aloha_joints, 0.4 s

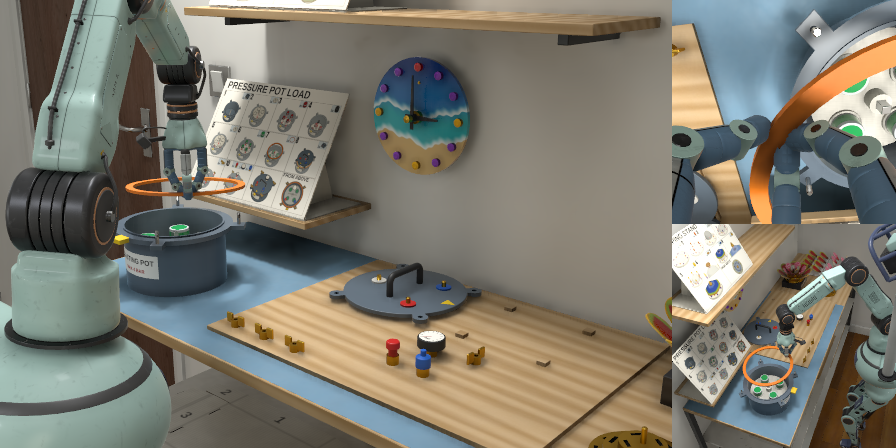R joints -36 26 95 -4 56 -15, 421 296 235, 0 -1 -100, 60 80 -1, 5, tips 0 -18 145, 5 5 145, -4 5 146. Torso joints 313. Base. Camera -560 -1015 658, 70 65 -29, 68 -74 0
[-0.621, 0.446, 1.652, -0.071, 0.982, -0.267, 0.03, 0.000, -0.018, 0.145, 0.005, 0.005, 0.145, -0.004, 0.005, 0.146, 0.313, 0.000, 0.000, 0.000]

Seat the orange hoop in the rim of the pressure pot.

[-0.676, 0.521, 1.611, -0.071, 0.942, -0.274, 0.35, 0.000, 0.018, 0.119, -0.033, -0.019, 0.099, 0.036, -0.020, 0.096, 0.313, 0.000, 0.000, 0.000]
